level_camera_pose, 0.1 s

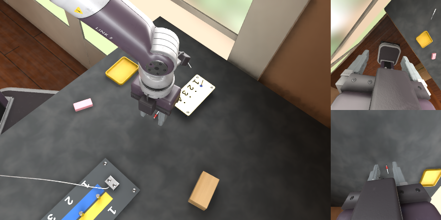R 17 571 310, 0 100 0, -88 0 47, 38. L -104 414 663, 0 100 0, -4 0 -100, 94. Camera 1405, 7 87 49, 100 -8 0
R504643328500600500412500547038 L474604416500600500496500400094

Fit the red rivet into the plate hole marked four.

R504644327500600500412500547011
